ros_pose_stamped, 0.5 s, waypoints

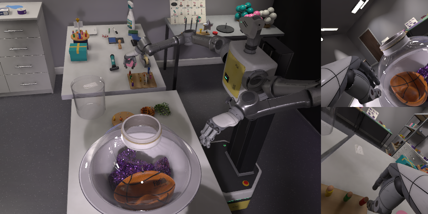R 654 -599 83, 4 -1 -100, 96 -27 4, 16, tips 15 28 134, 17 74 135, 6 47 80, -11 43 71. L 505 551 397, 39 15 -91, -85 -31 -42, 8, tips 17 -38 134, 25 -62 136, 7 -63 135, -12 -64 131. Base. Camera 908 1290 1204, -21 -76 -62, -97 23 5
right_pose: {position: {x: 0.6539, y: -0.5995, z: 0.0826}, orientation: {x: 0.798, y: 0.602, z: 0.013, w: 0.014}}
right_gripper: {position: 0.0161}
right_thumb: {thumb_x: 0.0149, thumb_y: 0.0283, thumb_z: 0.1339}
right_index: {index_x: 0.0165, index_y: 0.0741, index_z: 0.1354}
right_middle: {middle_x: 0.0065, middle_y: 0.0470, middle_z: 0.0801}
right_ring: {ring_x: -0.0109, ring_y: 0.0433, ring_z: 0.0711}
left_pose: {position: {x: 0.5048, y: 0.5507, z: 0.3972}, orientation: {x: -0.799, y: 0.561, z: -0.122, w: 0.178}}
left_gripper: {position: 0.0079}
left_thumb: {thumb_x: 0.0165, thumb_y: -0.0385, thumb_z: 0.1343}
left_index: {index_x: 0.0246, index_y: -0.0622, index_z: 0.1356}
left_middle: {middle_x: 0.0066, middle_y: -0.0629, middle_z: 0.1355}
left_ring: {ring_x: -0.0116, ring_y: -0.0636, ring_z: 0.1311}
base: {forward: 0.0000, left: 0.0000, turn_left: 0.000}

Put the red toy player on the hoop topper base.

right_pose: {position: {x: 0.6534, y: -0.5974, z: 0.0358}, orientation: {x: 0.798, y: 0.602, z: 0.013, w: 0.013}}
right_gripper: {position: 0.0158}
right_thumb: {thumb_x: 0.0148, thumb_y: 0.0289, thumb_z: 0.1339}
right_index: {index_x: 0.0163, index_y: 0.0735, index_z: 0.1354}
right_middle: {middle_x: 0.0063, middle_y: 0.0472, middle_z: 0.0803}
left_pose: {position: {x: 0.5047, y: 0.5509, z: 0.3972}, orientation: {x: -0.799, y: 0.561, z: -0.122, w: 0.178}}
left_gripper: {position: 0.0082}
left_thumb: {thumb_x: 0.0165, thumb_y: -0.0384, thumb_z: 0.1343}
left_index: {index_x: 0.0250, index_y: -0.0630, index_z: 0.1356}
left_middle: {middle_x: 0.0066, middle_y: -0.0628, middle_z: 0.1352}
left_ring: {ring_x: -0.0116, ring_y: -0.0635, ring_z: 0.1311}
